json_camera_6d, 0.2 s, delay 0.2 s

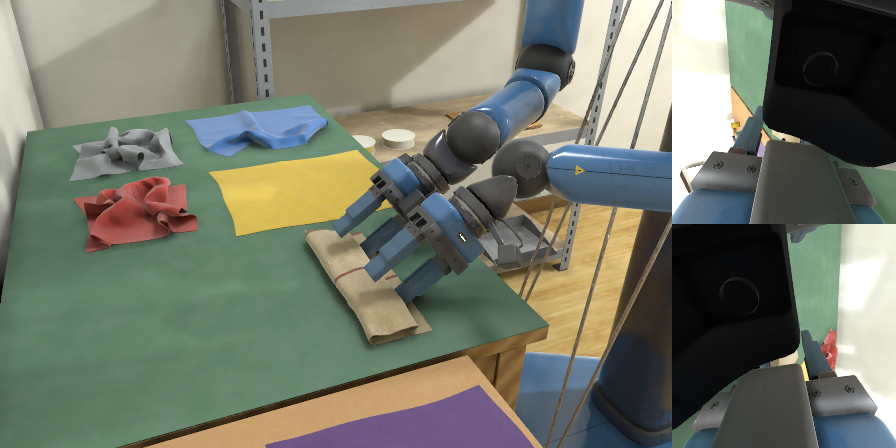R 26 21 903, -76 65 6, -56 -60 -57, 49. L 69 76 806, -76 65 6, 56 60 57, 53. Base. Camera 1312, -2 -86 -50
{"right": {"position": [0.026, 0.021, 0.903], "rotation": [0.335, 0.467, -0.819, -0.557, -0.603, -0.571], "gripper": 0.049}, "left": {"position": [0.069, 0.076, 0.806], "rotation": [-0.339, -0.461, 0.820, 0.561, 0.601, 0.569], "gripper": 0.053}, "base": [0.000, 0.000, 0.000]}

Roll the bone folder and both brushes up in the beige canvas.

{"right": {"position": [0.028, 0.020, 0.903], "rotation": [0.335, 0.467, -0.819, -0.685, -0.476, -0.552], "gripper": 0.056}, "left": {"position": [0.071, 0.074, 0.807], "rotation": [-0.337, -0.467, 0.818, 0.686, 0.473, 0.553], "gripper": 0.060}, "base": [0.000, 0.000, 0.000]}
